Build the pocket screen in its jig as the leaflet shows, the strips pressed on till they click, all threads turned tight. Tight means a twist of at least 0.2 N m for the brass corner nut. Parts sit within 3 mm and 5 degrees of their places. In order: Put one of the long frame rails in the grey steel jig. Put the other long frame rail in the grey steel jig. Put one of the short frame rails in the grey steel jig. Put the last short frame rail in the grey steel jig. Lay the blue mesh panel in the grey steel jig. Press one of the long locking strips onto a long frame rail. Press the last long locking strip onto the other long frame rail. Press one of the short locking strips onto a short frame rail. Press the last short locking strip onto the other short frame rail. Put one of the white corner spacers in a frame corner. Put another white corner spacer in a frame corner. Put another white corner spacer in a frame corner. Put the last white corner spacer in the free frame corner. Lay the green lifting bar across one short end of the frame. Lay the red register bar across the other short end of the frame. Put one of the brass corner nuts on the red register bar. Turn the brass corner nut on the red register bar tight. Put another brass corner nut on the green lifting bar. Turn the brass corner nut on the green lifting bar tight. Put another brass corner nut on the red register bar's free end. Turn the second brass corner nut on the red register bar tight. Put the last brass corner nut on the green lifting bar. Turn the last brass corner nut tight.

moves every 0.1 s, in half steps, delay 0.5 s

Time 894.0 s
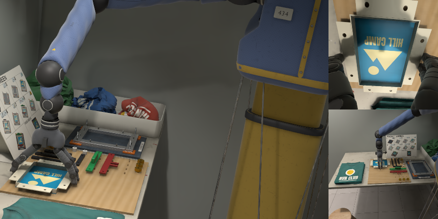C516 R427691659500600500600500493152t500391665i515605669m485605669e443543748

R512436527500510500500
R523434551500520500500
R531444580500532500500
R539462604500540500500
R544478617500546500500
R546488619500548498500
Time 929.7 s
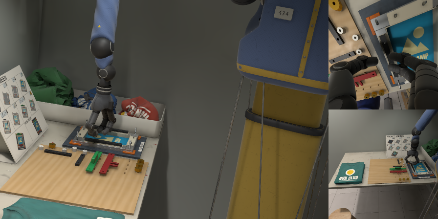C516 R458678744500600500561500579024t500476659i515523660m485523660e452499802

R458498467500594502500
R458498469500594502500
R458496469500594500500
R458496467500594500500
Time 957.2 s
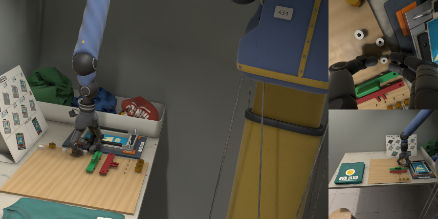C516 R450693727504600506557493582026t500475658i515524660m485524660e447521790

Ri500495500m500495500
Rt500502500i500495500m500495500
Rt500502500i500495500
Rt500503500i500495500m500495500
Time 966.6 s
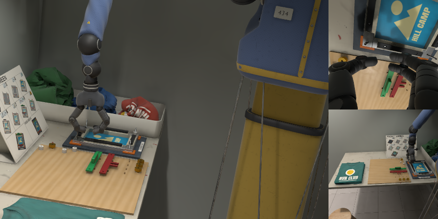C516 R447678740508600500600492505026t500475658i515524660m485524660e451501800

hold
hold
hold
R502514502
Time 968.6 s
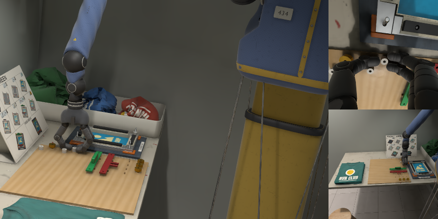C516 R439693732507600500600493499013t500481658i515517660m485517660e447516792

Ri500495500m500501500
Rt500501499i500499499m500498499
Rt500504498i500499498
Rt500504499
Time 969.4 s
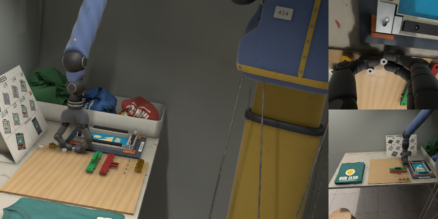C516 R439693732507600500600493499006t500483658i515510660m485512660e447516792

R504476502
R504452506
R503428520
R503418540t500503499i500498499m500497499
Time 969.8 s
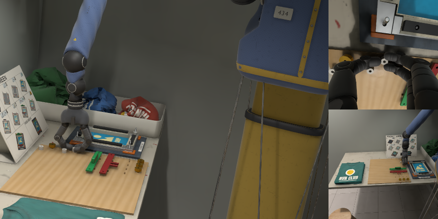C516 R439693732507600500600493499005t500484658i515511660m485512660e447516792

R503422572
R505438600e527420550
R506460620
R506476626
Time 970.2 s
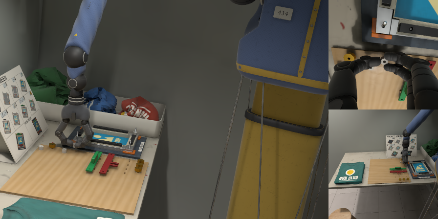C516 R440685733507600500600493499005t500484658i515511660m485512660e448510795

R507490630
R506494628
R506498622
R506500616
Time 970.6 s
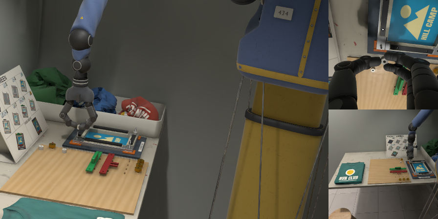C516 R440672752506600500600494499005t500484659i515511660m485512660e454492805

R506510596
R505520576e498518504
R503528542e492532499
R501530516
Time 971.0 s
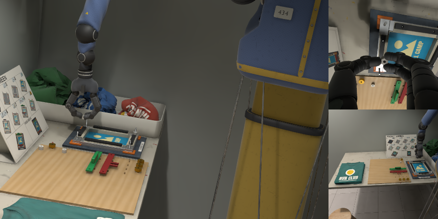C516 R441671778507600500600493499005t500484659i515511660m485512660e458482809

R502518504
hold
R502496500
hold
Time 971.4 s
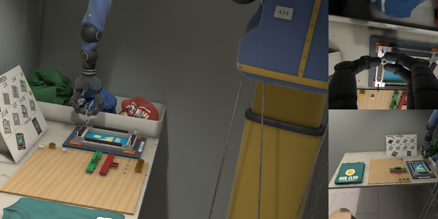C516 R441676794507600500600493499005t500484659i515511660m485512660e458482810

hold
hold
hold
R502500498
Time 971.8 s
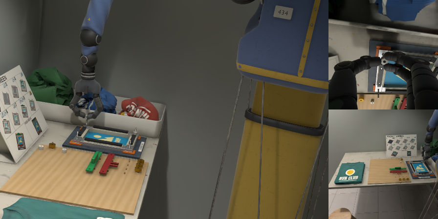C516 R441678794507600500600493499005t500484659i515511660m485512660e457484809

R502504498
R502508498
R502508500
R502508500
R502510500
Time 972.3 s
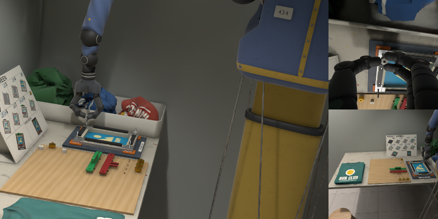C516 R441679794507600500600493499005t500484659i515511660m485512660e457485809

R502510500
R502510500
R502508500
R504508500
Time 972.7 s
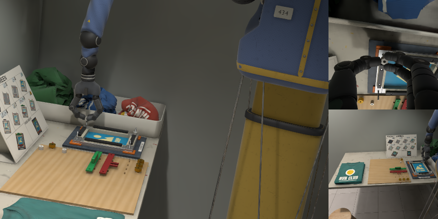C516 R441681794507600500600493499005t500484659i515511660m485512660e456486808

R502508500
R502510500
R502510500
R502510500
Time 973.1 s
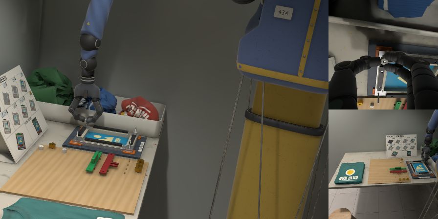C516 R441683794507600500600493499005t500484659i515511660m485512660e455489807

R502508502
R502508502
R502508500
R502508500
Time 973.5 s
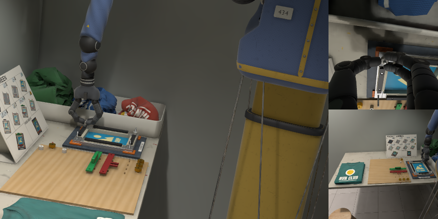C516 R441686794507600500600493499005t500484659i515511660m485512660e455491806

R502496500
hold
hold
hold
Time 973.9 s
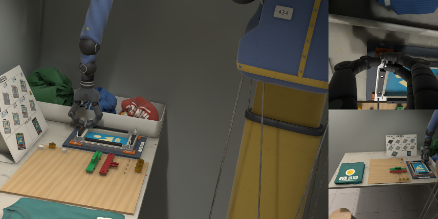C516 R441688794507600500600493499004t500484659i515511660m485511660e454493806

hold
hold
R502496500
Rt500500499i500501499m500501499
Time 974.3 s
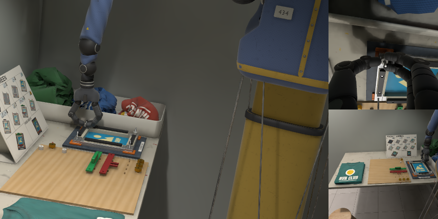C516 R441688794507600500600493499004t500484659i515511660m485511660e454493806

R502496500t500497500i500506500m500506500
R502492500t500495500i500509500m500508500
R502474502t500495500m500508500
R502454500t500497500i500506500
R502446498i500502500m500502500
R501450488t500497500i500503500m500503500
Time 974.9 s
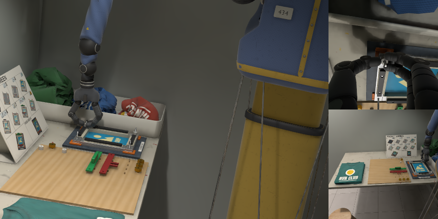C516 R441688794507600500600493499007t500483658i515512659m485513660e454493806

R498464464t500496500i500503500m500503500
R490480437m500503500
R486492405
R482498385
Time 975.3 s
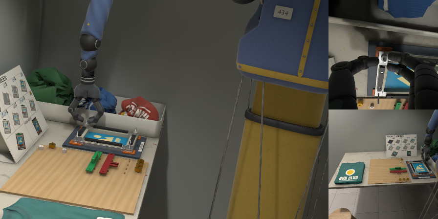C516 R441681794507600500600493499019t500479658i515520660m485520660e456486808

R484498373
R483498371
R483496371
R483498371
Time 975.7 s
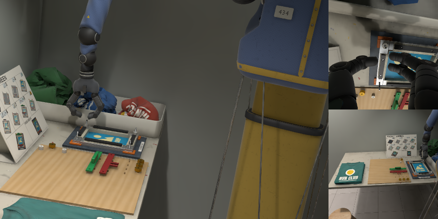C516 R439676782507600500600493499025t500475658i515523660m485523660e456484808

R484502373
R484508379
R487520401
R491530422
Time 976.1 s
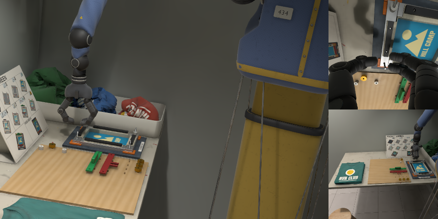C516 R435676755507600500600493499026t500475658i515523660m485523660e453493804

R495536454
R501534480
R504520496
hold
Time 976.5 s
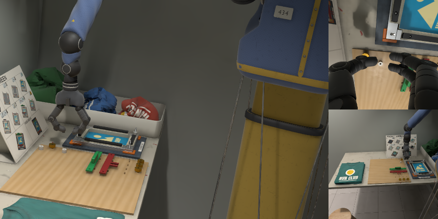C516 R432678731507600500600493498026t500475658i515523660m485523660e449507796

hold
hold
R500514500
R500530500
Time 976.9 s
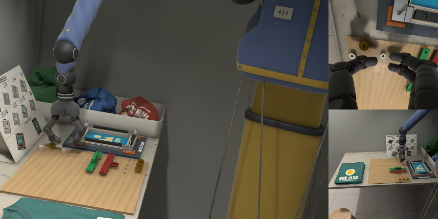C516 R431685725507600500600493499026t500475658i515523660m485524660e447515791

R502536502500502500500
R502528502
R502516502
hold
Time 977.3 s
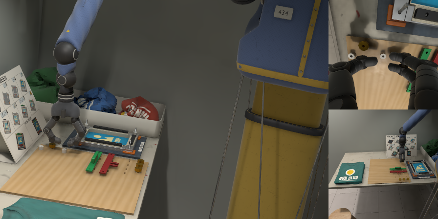C516 R430686724507600500600493499026t500475658i515523660m485524660e447516791

hold
R504496502t500506500i500496500m500496500
Ri500495500m500495500
Rt500506500m500495500
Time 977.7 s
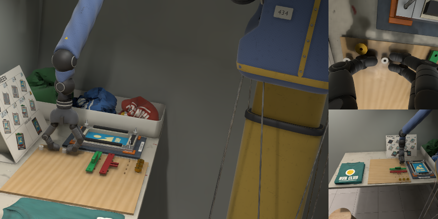C516 R430693724507600500600493498026t500475658i515523660m485524660e447521789

Ri500495500m500495500
Rt500502500i500495500m500495500
Rt500502500i500495500m500495500
Rt500503500i500495500m500495500
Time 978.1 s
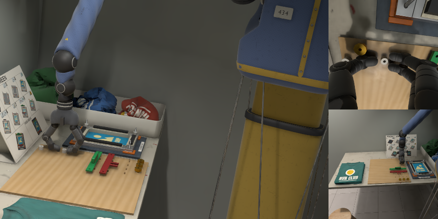C516 R430693724507600500600493498019t500479658i515521660m485521660e447521789

Rt500504500i500495500m500495500
Rt500504500i500495500m500495500
Rt500499500i500499500m500499500
Rt500501499i500499499m500499499
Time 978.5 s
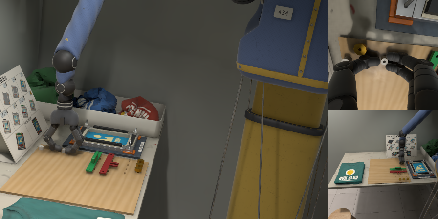C516 R430693724507600500600493498011t500482658i515515660m485515660e447521789

Rt500502498i500499498m500498498
hold
Rt500504498i500498499m500497499
hold
Rt500503499
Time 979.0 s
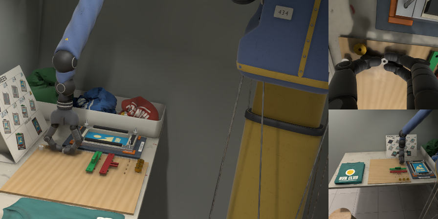C516 R430693724507600500600493498006t500483659i515512661m485512661e447520789

Ri500497499
R502492502
R504474502
R506450502
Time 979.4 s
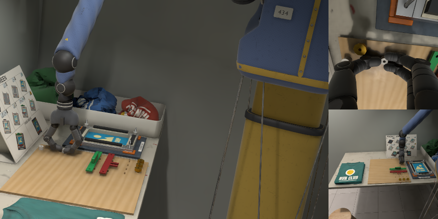C516 R430693724507600500600493498005t500484658i515512660m485512660e447521789

R523426509500506500500
R543416517500514500500
R576424529500524500500e515432543
R603440539500532500500e519442543
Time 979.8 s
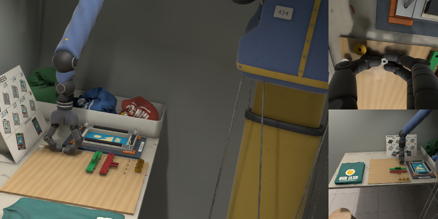C516 R430692725507600500600493498005t500484658i515512660m485512660e447519790

R619462544498536498500
R623478548498538498500
R625490548500540498500
R625496548500540498500
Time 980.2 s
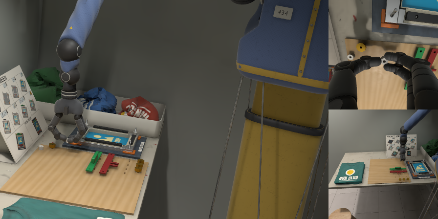C516 R436678727506600500599494491005t500484658i515512660m485512660e449506797

R623500546500538498500
R617502546500536498500
R599510538498530498500
R576520529498522498500
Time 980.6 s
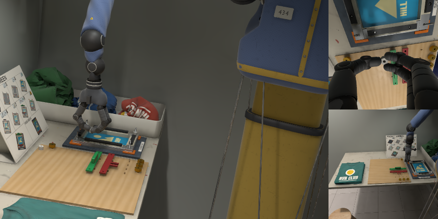C516 R460671736505600498594494466005t500484658i515512660m485512660e452496803

R547530517500514500500
R523532509
R506520502
R502506502500500498500
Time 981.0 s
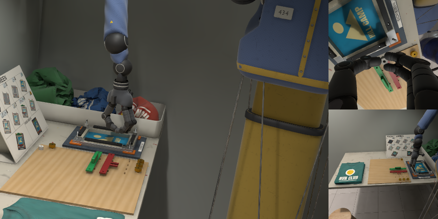C516 R485672745505600496581494442005t500484658i515512660m485512660e453495804

hold
hold
hold
R502500498
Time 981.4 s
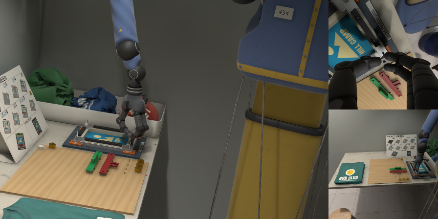C516 R493678748505600496576494435005t500484658i515512660m485512660e451501802

R502502496
R502506498
R502508500
R504510502
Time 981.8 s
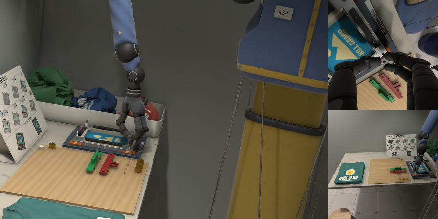C516 R493678748506600496575493435005t500484658i515512660m485512660e451500802

R504510502
R502508502
R502508500
R502508500
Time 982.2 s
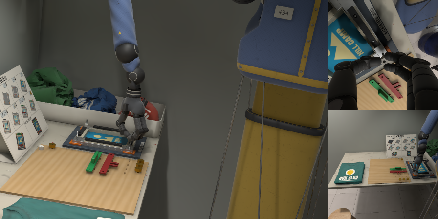C516 R493679748506600496575493435005t500484658i515512660m485512660e451502801

R502510500
R502510500
R502510500
R502510500
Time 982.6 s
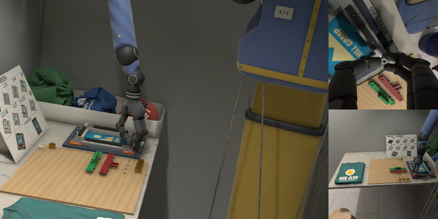C516 R493682748506600496575493435005t500484658i515512660m485512660e450504800

R502510502
R504508502
R502508500
R502508500
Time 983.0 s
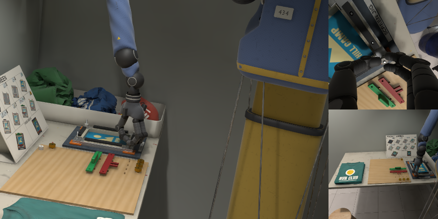C516 R493684748506600496575493435005t500484658i515512660m485512660e450506799

R502510500
hold
R502496502
hold
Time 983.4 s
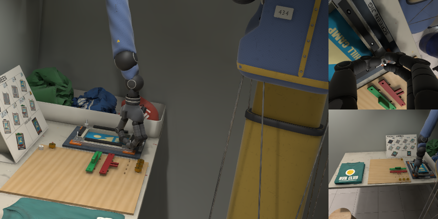C516 R493687748506600496575493435005t500484658i515512660m485512660e450508798

R502496500
hold
hold
hold
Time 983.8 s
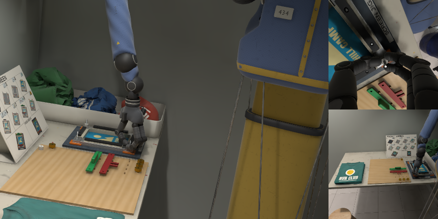C516 R493688748506600496575493435004t500485658i515512660m485511660e449509798

Rt500502499i500498499
Rt500501500i500499500m500499500
Rt500499500i500501500m500501500
R502492502t500498500i500502500m500502500
R502474502t500497500i500504500m500504500
R502454500t500496500i500505500m500505500
R498446500500502502500t500496500i500507500m500508500
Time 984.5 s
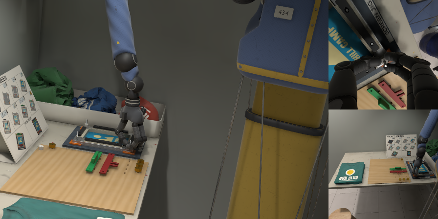C516 R493688748506600496575493435005t500484658i515512660m485512660e449509798

R490450497500504500500t500498500i500504500m500504500
R463466490500510500500t500495500i500507500m500507500
R433482482500516500500
R404492474500522500500
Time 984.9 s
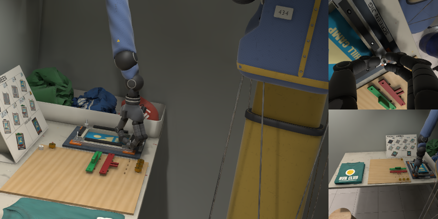C516 R493683748505600495575493435011t500481659i515515660m485515661e450505800

R386496467500526500500
R376498466500530500500
R374498466500532500500
R373496464500532500500
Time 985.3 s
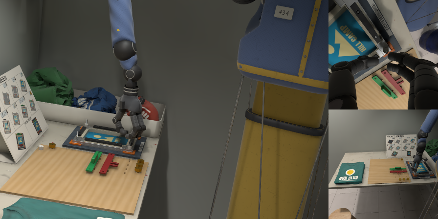C516 R485676746505600495571493430023t500476658i515522660m485522661e452498802

R373496464500530502500
R374498466500530502500
R376498466500530502500
R378500466500530502500
